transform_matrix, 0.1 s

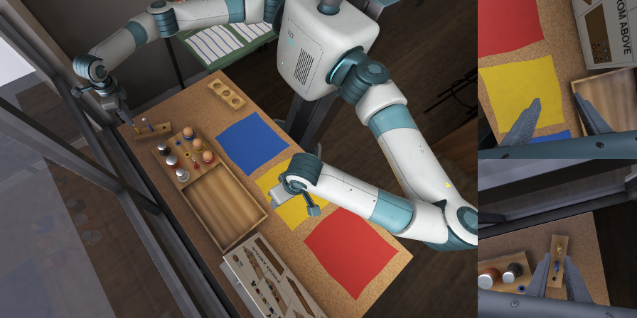R 770 -225 148, 1 0 -100, -27 -96 -1, 26. L 436 379 166, 0 -1 -100, 100 1 0, 66. Base. Camera 658 467 892, -22 -37 -91, -86 52 -1
right matrix: 0.964 -0.266 0.006 0.770 -0.266 -0.964 0.004 -0.225 0.004 -0.005 -1.000 0.148; gripper: 0.026
left matrix: -0.007 1.000 0.001 0.436 1.000 0.007 -0.008 0.379 -0.008 0.001 -1.000 0.166; gripper: 0.066
base: 0.000 0.000 0.000

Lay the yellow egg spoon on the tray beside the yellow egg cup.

right matrix: 0.966 -0.257 0.004 0.775 -0.257 -0.966 0.003 -0.232 0.003 -0.004 -1.000 0.108
